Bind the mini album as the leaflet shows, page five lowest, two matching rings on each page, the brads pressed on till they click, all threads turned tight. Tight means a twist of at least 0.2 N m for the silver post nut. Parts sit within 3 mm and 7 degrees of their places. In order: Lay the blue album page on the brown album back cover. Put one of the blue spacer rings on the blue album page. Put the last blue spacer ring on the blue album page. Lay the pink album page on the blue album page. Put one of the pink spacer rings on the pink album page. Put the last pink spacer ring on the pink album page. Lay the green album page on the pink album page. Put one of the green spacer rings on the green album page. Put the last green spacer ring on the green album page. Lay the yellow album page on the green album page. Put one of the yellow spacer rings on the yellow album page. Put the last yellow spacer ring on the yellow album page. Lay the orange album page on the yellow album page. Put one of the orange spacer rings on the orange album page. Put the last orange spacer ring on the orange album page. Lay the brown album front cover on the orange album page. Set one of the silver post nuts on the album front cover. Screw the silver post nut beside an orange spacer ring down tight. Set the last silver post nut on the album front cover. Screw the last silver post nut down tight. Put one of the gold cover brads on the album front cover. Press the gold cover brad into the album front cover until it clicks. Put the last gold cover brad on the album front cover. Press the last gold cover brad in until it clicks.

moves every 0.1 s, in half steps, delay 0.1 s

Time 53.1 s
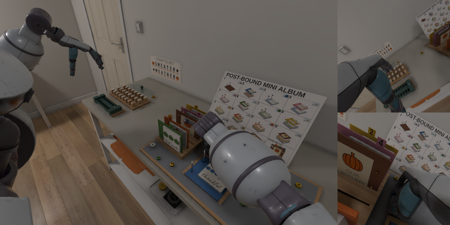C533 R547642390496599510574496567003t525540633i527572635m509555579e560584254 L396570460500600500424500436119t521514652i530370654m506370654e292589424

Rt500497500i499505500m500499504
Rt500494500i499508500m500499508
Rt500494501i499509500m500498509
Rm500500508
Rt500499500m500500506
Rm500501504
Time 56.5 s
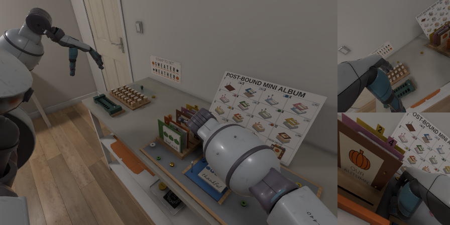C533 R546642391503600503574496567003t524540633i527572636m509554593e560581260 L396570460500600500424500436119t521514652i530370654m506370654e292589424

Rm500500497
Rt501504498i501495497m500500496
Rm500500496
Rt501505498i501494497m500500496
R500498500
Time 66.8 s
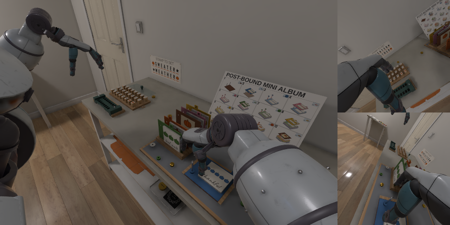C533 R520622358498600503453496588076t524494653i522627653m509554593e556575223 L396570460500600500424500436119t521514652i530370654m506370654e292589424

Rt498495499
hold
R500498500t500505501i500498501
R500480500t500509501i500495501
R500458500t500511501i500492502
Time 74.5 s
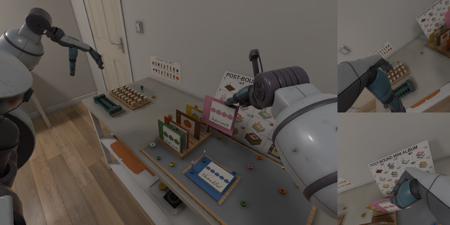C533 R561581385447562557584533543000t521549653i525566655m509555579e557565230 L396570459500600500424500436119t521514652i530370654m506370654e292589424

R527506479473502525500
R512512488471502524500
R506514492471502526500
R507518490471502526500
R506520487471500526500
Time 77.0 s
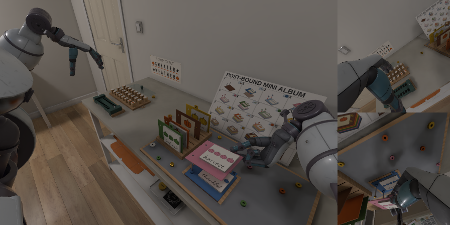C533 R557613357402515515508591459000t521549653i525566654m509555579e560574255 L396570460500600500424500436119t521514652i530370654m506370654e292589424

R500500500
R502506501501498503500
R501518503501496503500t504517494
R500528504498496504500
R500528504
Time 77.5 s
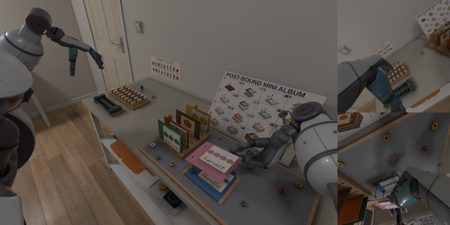C533 R557617357402513513507591459000t521549653i525566654m509555579e560576257 L396570460500600500424500436119t521514652i530370654m506370654e292589424

R501520503501498503500
hold
R500500500500500500500
hold
R500500500
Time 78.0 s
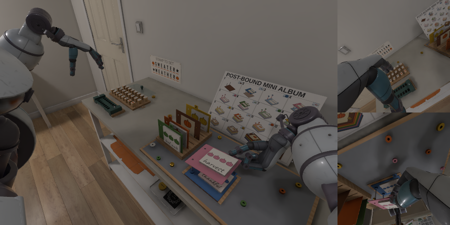C533 R557619357402512512506591460000t521549653i525566654m509555579e560578258 L396570460500600500424500436119t521514652i530370654m506370654e292589424

hold
R500502500
R500506500502500501500
R500508500
R501508498e500496500
R498506499
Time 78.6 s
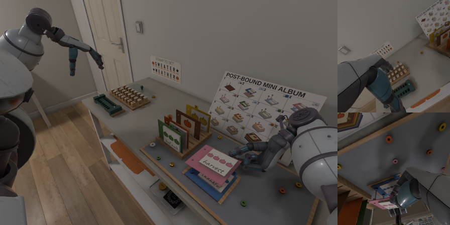C533 R557620357401512512506592460000t521549653i525566654m509555579e560578258 L396570460500600500424500436119t521514652i530370654m506370654e292589424

R500504500
R502504501
R504504502
R500506500
R498506499
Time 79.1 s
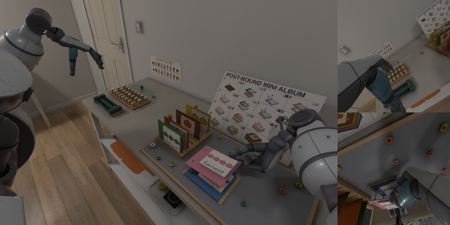C533 R557622358401512512506592460000t521549653i525566654m509555579e560578258 L396570460500600500424500436119t521514652i530370654m506370654e291589424

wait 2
R500500500
hold
R500506500498500499500
R500516500495500496500
R499524502493500492500
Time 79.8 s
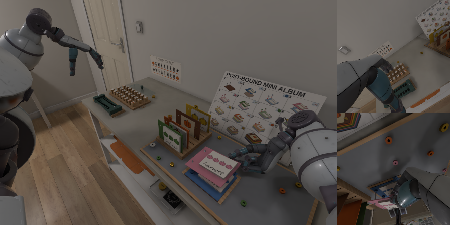C533 R557623357402513512507591459000t521549653i525566654m509555579e560578258 L396570460500600500424500436119t521514652i530370654m506370654e291589424

R497526503491500491500
R497526503491500491500
R497524501493500492500
R500518500494500495500
hold
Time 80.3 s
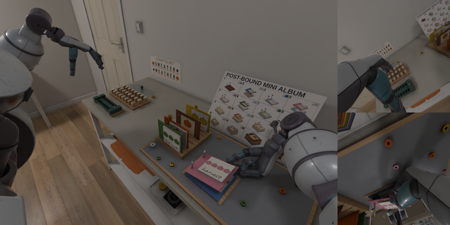C533 R557630358403521511513587452000t521549653i525566654m509555579e560579260 L396570460500600500424500436119t521514652i530370654m506370654e291589424

R500502500
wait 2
R504500500t502509497i501492497
R513498499t499500500i500499500
R528494497t500499500i500501500
R542484495
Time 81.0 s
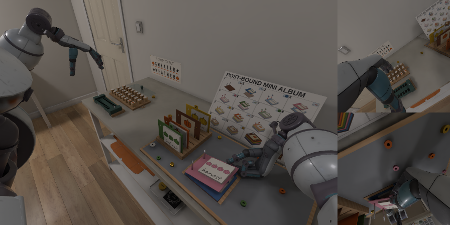C533 R558630358403521511513587452000t521548653i525568655m509555579e560579262 L396570460500600500424500436119t521514652i530370654m506370654e291589424

R539462496t501500500i500500499
R528444497t501499500i500501500e501470507
R516444498t500495500i499505500m500499505e500466504
R512458499i499506500e500470504
R506478501i499505500m500499510e500480504
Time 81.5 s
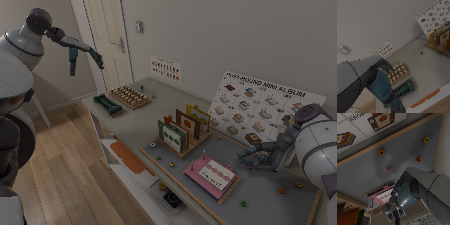C533 R566620357403521511513587452000t521545653i524570654m509555581e560572264 L396569460500600500424500436119t521514652i530370654m506370654e292589424

R503496499500500500500t500498500
Rm500501505
Rm500500503
Ri500501501
Rt500494502i499509502m500500502
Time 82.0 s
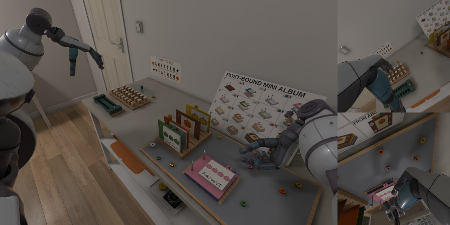C533 R566618357403521511513587452001t521543653i524574655m509554590e560571263 L396570460500600500423500436119t521514652i530370654m506370654e292589424

Rt500477504i498526503
Rt500458502i498543500m500500502
Rt501452497i499545496
Rt501465495i500530495
Rt500481496
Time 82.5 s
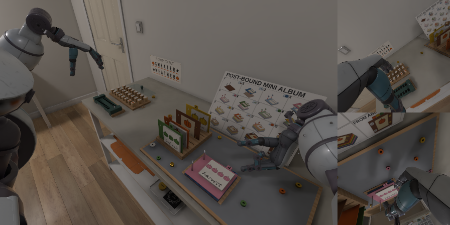C533 R566618357403521511513587452059t521505656i522615656m509554592e560571264 L396570460500600500424500436119t521514652i530370654m506370654e292589424

Ri500504499
hold
hold
R501502503505494498500t500502501i500498501
R503504503511488496500t500505501i499495501e499490506
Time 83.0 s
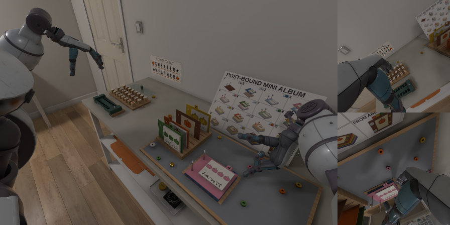C533 R567618357403521510514587454085t521486652i522629653m509554593e560571264 L396570460500600500424500436119t521514652i530370654m506370654e292589424

R505504504516480494500t500508502i499492502e499478513
R506504505519476491500t500510501i500491501
R506508507522472490500t500511501i500490501
R506510505522470490500t500509500i500490500
R507508508524470491500i500490500
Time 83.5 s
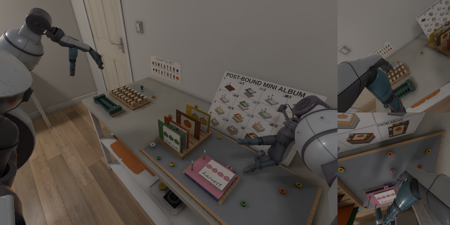C533 R568620357404527495527592471065t521500655i521616655m509554593e560569266 L396570460500600500424500436119t521514652i530370654m506370654e292589424

R506506507524472491500t500502498i500490500e500496500
R504506506524472491500t500505499i500490494e501494498
R505506504524472491500t500508500i501490489
R506504505524470491500t500509499i502491485
R506506505525470489500t501510493i503491486
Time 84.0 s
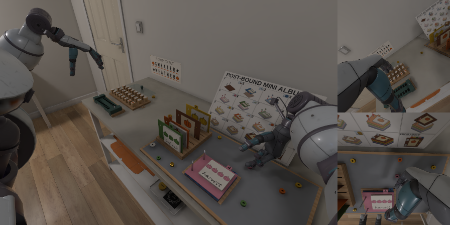C533 R570622358410538477538592500048t521508653i522598647m509554593e560569267 L396570460500600500424500436119t521514652i530370654m506370654e292589424

R505506504524472491500t502511485i502491491
R505506504524472491500t503511482i502490496
R505506504524472491500t501508486i501492499
R505506504524470491500t501508493e500496485
R503506503524470491500t500509498
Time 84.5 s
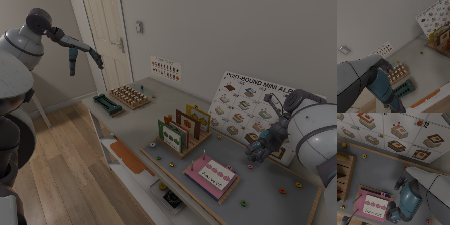C533 R572625359424553462542584534023t524526634i525584635m509554593e560569264 L396570460500600500424500436119t521514652i530370654m506370654e292589424

R503506503524472491500t500498502i500499499
R503506503524472491500t500499501i501495498m500500498
R505506502524472491500t500501499i500499500m499500500
R504506502524472491500t500506499i500501501
R504506502524472491500t500506499m500500501
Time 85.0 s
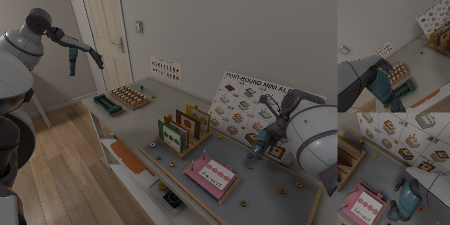C533 R574627359440567457536571561017t524530634i526581635m508554592e560571258 L396570460500600500424500436119t521514652i530370654m506370654e292589424

R504506502524470491500t500503499i500498499
R504506502524470491500t501505498i501494498m500500497
R504506502524472491500t500501500i500501500m500500501
R504508502524472491500m500500501
R504506500524470491500i499504501
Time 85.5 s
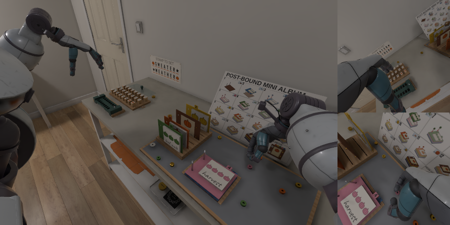C533 R575629360458581459522553582013t525535633i526582635m508554593e560574252 L396570460500600500424500436119t521514652i530370654m506370654e292589424

R503506499523470493500
R503508499523472493500
R504508500526472492500
R504508500526470492500
R504508500524470491500
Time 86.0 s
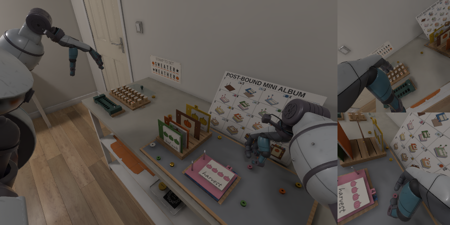C533 R577631360475592469500532595014t524534633i526583635m509554593e560579245 L396570460500600500423500436119t521514652i530370654m506370654e292589424

R503508497524472491500
R503508497523472493500
R505506498523470493500
R505508498524470491500e495512476
R505508498524472491500
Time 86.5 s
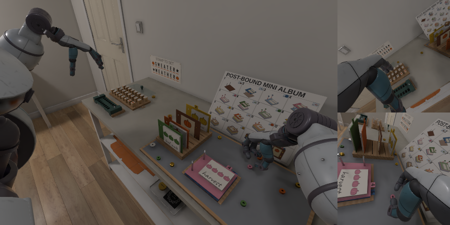C533 R579633361489598484476513596014t524534633i526583635m509554593e559583239 L396570460500600500424500436119t521514652i530370654m506370654e292589424

R505510498524472491500
R505510498521474492500
R505508498519476493500
R503506499515480496500
R503504499511486496500
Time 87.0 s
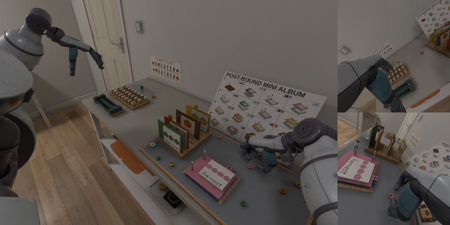C533 R580636361498600501455498589014t524534633i526583635m509554593e557588234 L396570460500600500424500436119t521514652i530370654m506370654e292589424

R502502501505494498500
hold
hold
hold
R492512503
R483526508
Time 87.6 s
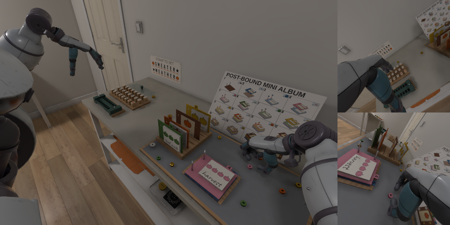C533 R580636361498600503453496588014t524534633i526583635m509554593e557589234 L396570460500600500424500436119t521514652i530370654m506370654e292589424

R486532507
R494528504
R497516501
hold
hold
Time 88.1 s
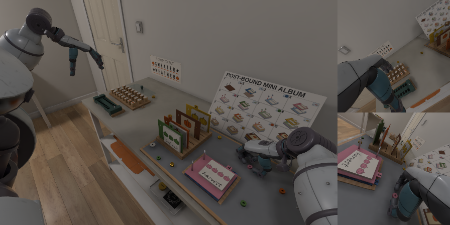C533 R578642362498600503453496588014t524534633i526583635m509554593e557591234 L396570460500600500424500436119t521514652i530370654m506370654e292589424

hold
Rt500502500i500499500
Rt500505500i501495500
hold
Ri501495500
Ri500496500
Ri500496501
